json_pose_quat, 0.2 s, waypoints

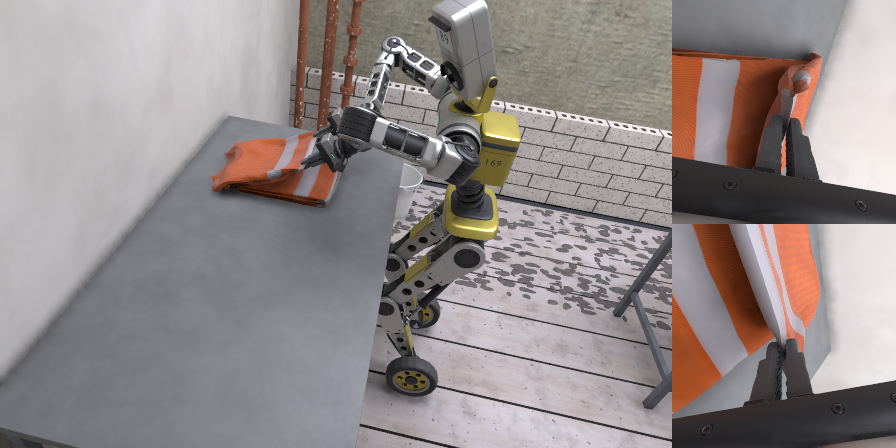R 496 -120 938, 82 2 -58, 58 1 82, 6. L 491 66 938, 82 2 -58, 58 1 82, 6. Base. Camera 220 1356 1778, 9 -77 -63, -98 -20 10
{"right": {"position": [0.496, -0.120, 0.938], "rotation": [0.323, 0.621, 0.634, 0.328], "gripper": 0.006}, "left": {"position": [0.491, 0.066, 0.938], "rotation": [0.321, 0.621, 0.635, 0.329], "gripper": 0.006}, "base": [0.000, 0.000, 0.000]}

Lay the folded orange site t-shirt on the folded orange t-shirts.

{"right": {"position": [0.479, -0.121, 0.924], "rotation": [0.315, 0.625, 0.638, 0.321]}, "left": {"position": [0.475, 0.065, 0.923], "rotation": [0.316, 0.623, 0.639, 0.321]}}
